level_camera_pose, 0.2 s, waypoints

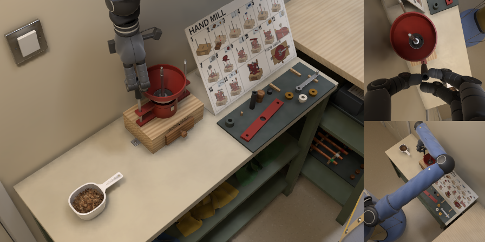R -125 847 818, 1 100 -2, 34 -2 -94, 2, tips 0 -16 159, 15 16 161, -15 1 155. Base. Camera 1095, 0 78 63, 100 0 0
R469712455501600498534498406002t500500500i500500500m500500500 B500500500

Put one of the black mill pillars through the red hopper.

R469720455501600498534498406000t500510495i500485492
